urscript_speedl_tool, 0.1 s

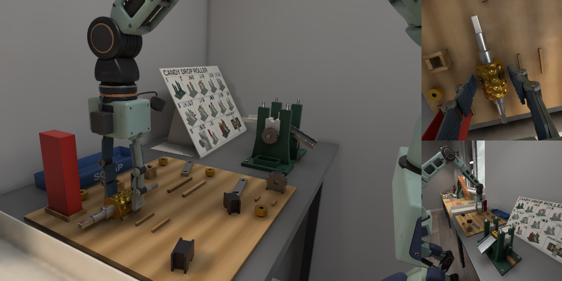R -159 262 522, 0 100 0, 87 0 -50, 58. Base. Camera 312, 1 28 96, 100 -3 0

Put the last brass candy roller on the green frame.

speedl(in_tool([0.004, -0.003, 0.028, 0.00, 0.00, 0.00]), a=5)
rq_move(148)
set_base([0.000, 0.000, 0.00])
